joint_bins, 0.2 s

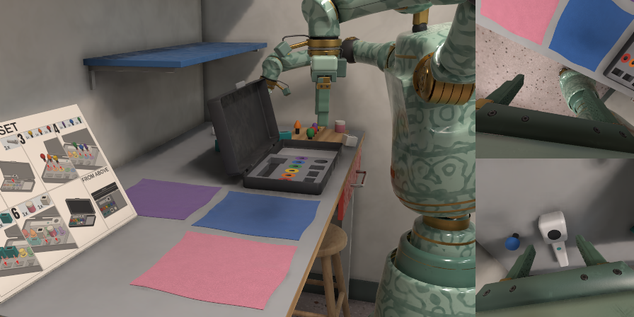R joints 114 70 -113 75 -105 69 -11, 588 -544 84, 34 -3 -94, 7 100 -1, 76. L joints 18 129 4 121 156 -93 54, 383 376 267, 0 0 -100, 0 -100 0, 110. Torso joints 223. Base. Camera 438 1433 469, 11 -96 -27, -99 -11 -1

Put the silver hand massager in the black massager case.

118 123 129 120 134 118 129 169 128 128 128 128 128 128 128 255 128 128 128 128
